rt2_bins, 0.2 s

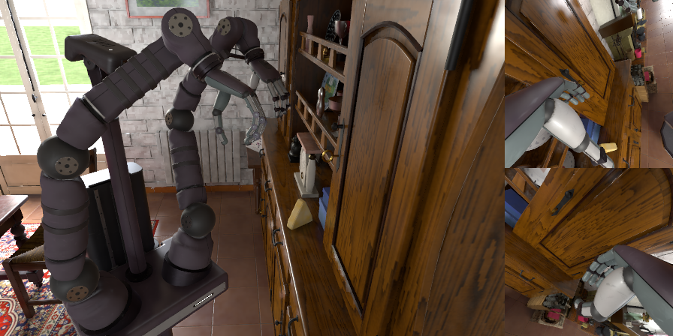R 324 148 1546, 20 -17 -97, 69 72 2, 36, tips 15 15 139, 21 65 140, 4 67 140, -12 68 136, -27 71 121. L 125 429 1517, 0 0 -100, -100 0 0, 114, tips 15 24 137, 21 -109 141, 4 -109 141, -13 -110 136, -28 -111 118. Camera 841 -290 1807, -65 61 -44, 68 73 0

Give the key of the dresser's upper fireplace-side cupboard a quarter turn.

0 127 143 121 124 122 157 180 128 132 128 128 126 127 128 127 128 128 128 128 128 128 128 128 128 128 128 128 128 0 128 128 128 128 128 128 128 128 128 128 128 128 128 128 128
